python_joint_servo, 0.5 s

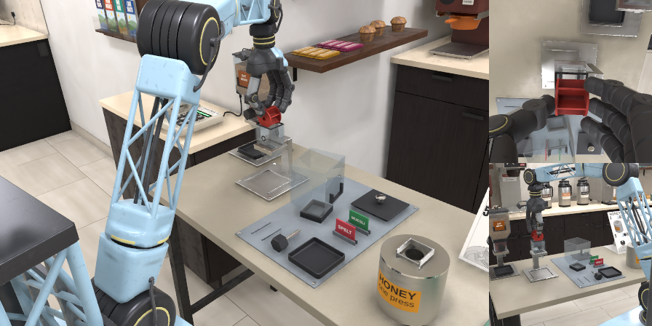R joints 0 23 21 77 -9 80 31, 732 177 255, 4 -1 -100, 99 -17 4, 40, tips 0 -31 176, 30 25 177, 0 32 178, -30 26 177. Torso joints 254. Base. Camera -205 -549 697, 66 59 -47, 64 -77 -6
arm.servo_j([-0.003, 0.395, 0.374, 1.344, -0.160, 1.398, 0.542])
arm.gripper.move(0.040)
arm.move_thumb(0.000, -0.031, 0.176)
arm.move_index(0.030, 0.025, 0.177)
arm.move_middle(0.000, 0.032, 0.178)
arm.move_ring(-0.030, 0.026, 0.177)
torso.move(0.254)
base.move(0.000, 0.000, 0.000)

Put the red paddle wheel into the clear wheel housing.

arm.servo_j([-0.002, 0.395, 0.372, 1.369, -0.161, 1.371, 0.543])
arm.gripper.move(0.025)
arm.move_thumb(0.000, -0.026, 0.175)
arm.move_index(0.030, 0.024, 0.178)
arm.move_middle(0.000, 0.024, 0.177)
